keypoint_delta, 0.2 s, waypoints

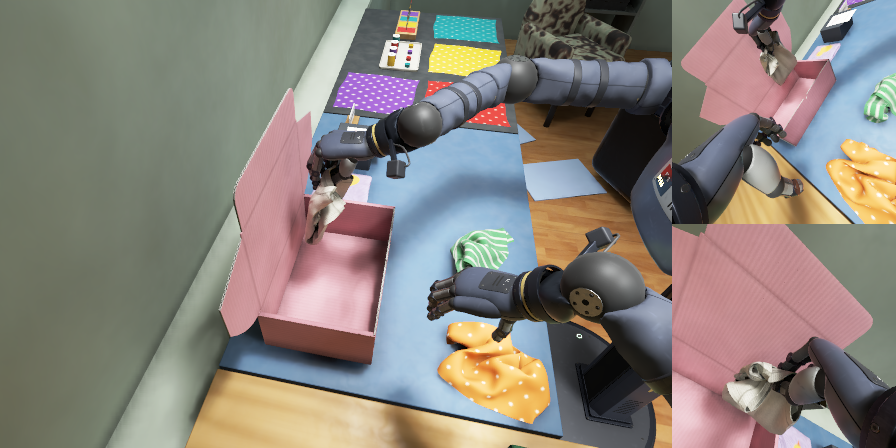R -29 545 611, -35 94 7, -92 -35 19, 2, tips 17 37 125, 23 55 126, 7 53 127, -12 48 122, -28 49 109. L 199 555 322, 0 100 0, 77 0 -64, 70, tips 15 -4 125, 21 -89 125, 4 -89 125, -13 -90 121, -28 -91 108. Base. Camera 1588, 0 73 68, 100 1 0

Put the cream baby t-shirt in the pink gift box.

R493523502486495503495497501t503539478i496477489m498486493r500499500l500501500 L500500500504501497497501503t500499500i500501500m500500500r500500500l500500500 B500500500
